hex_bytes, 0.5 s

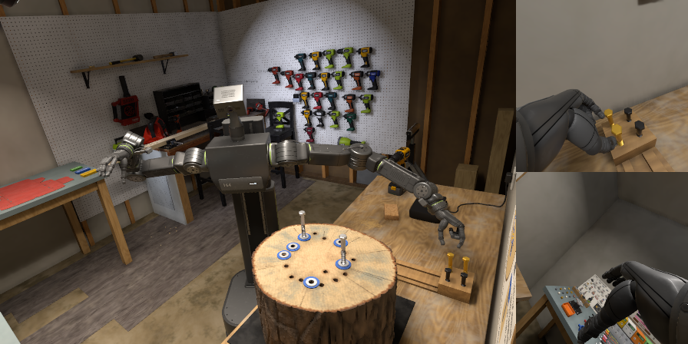R -552 375 1005, -9 77 -64, -10 -64 -76, 81, tips 13 -10 103, 18 89 104, 3 90 105, -11 90 102, -24 88 86. L 584 724 902, -24 87 -44, -80 8 60, 21, tips 12 -15 104, 13 -62 105, 5 -36 62, -8 -34 56, -18 -33 50. Base. Camera 1566, -5 38 92, 99 12 0

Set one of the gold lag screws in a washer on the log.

8008008008008008000008008008008008008008008008008008008008008008007F57FA817800800800BC3800800800800800800800800800800800800800800800800800800
